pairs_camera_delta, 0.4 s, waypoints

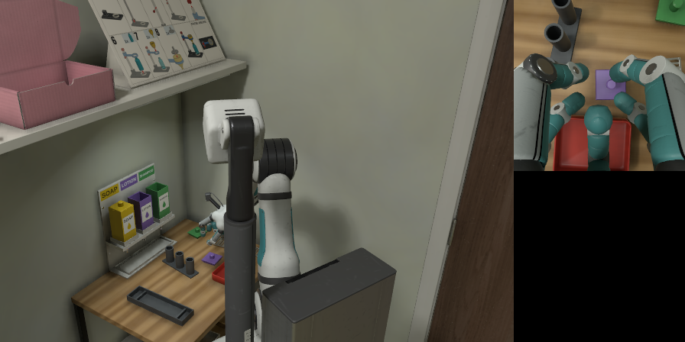R -154 225 1613, -52 62 59, 85 34 40, 35, tips 0 -31 146, 29 -10 146, 15 20 147, 12 -17 93, -23 -8 146. Camera 1802, 2 -90 -43

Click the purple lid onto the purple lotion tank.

position x=+39 y=+41 z=+24 rotation rx=+0.3 ry=-1.2 rz=-0.3 grip=+1 thumb thumb_x=+0 thumb_y=+0 thumb_z=+0 index index_x=+0 index_y=+0 index_z=+0 middle middle_x=+0 middle_y=+0 middle_z=+0 ring ring_x=+0 ring_y=+0 ring_z=+0 little little_x=+0 little_y=-1 little_z=+1
